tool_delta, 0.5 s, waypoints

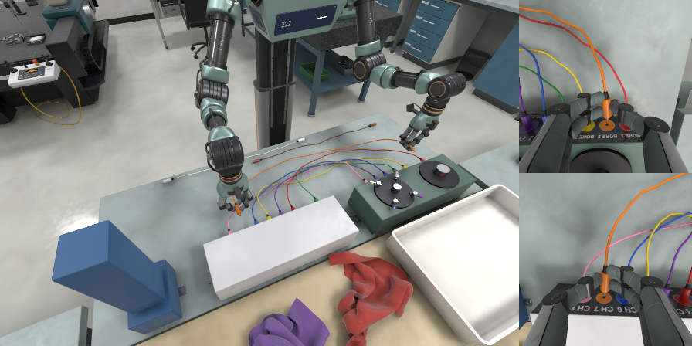R -89 616 390, 0 100 1, 89 0 46, 5, tips 0 -12 144, 12 9 146, -12 11 146. L 546 615 649, 0 100 0, 96 0 30, 6, tips 0 13 145, 12 -9 146, -12 -9 146. Base. Camera 1571, -2 76 65, 100 3 0

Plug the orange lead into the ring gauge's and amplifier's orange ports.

R497501500500500500495t500526485i500479489m500478489 L498502502500500500494t500482492i500514494m500514494 B500500500
